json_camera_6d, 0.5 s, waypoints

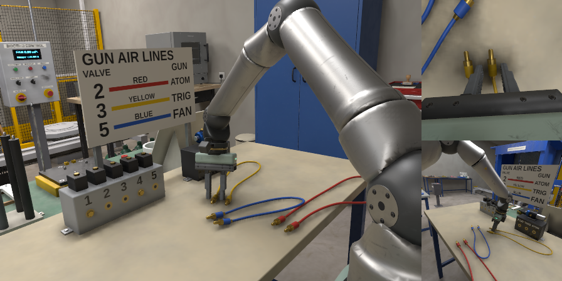R 14 156 921, -1 100 6, -96 -3 28, 30. Camera 411, -4 -96 -26
{"arm": {"position": [0.014, 0.156, 0.921], "rotation": [-0.285, 0.058, -0.957, -0.958, -0.032, 0.284], "gripper": 0.030}}

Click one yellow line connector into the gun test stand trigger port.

{"arm": {"position": [0.014, 0.156, 0.921], "rotation": [-0.285, 0.059, -0.957, -0.958, -0.033, 0.284], "gripper": 0.000}}
